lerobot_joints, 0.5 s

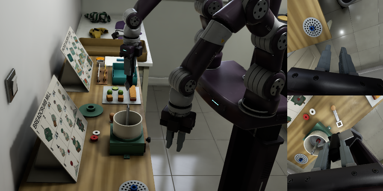R joints 3 11 17 109 -1 43 -134, 406 -208 297, -1 -2 -100, -74 -67 2, 25. L joints 10 9 30 104 0 37 36, 396 248 251, -1 0 -100, -71 70 1, 23. Torso joints 832. Base. Camera 788 969 869, -31 -82 -48, -94 32 7
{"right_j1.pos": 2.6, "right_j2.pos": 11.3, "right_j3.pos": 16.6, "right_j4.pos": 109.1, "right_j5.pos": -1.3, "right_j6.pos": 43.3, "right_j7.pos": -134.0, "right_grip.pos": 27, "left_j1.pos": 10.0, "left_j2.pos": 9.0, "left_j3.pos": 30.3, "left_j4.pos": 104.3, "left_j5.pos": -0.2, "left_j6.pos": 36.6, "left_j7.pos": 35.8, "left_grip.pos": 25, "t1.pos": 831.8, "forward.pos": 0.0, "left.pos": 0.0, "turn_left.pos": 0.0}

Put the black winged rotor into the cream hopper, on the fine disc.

{"right_j1.pos": -12.5, "right_j2.pos": 18.5, "right_j3.pos": 14.4, "right_j4.pos": 99.6, "right_j5.pos": -0.5, "right_j6.pos": 47.8, "right_j7.pos": -138.4, "right_grip.pos": 16, "left_j1.pos": 10.0, "left_j2.pos": 9.0, "left_j3.pos": 30.3, "left_j4.pos": 104.4, "left_j5.pos": -0.2, "left_j6.pos": 36.6, "left_j7.pos": 35.7, "left_grip.pos": 25, "t1.pos": 831.8, "forward.pos": 0.0, "left.pos": 0.1, "turn_left.pos": 0.0}
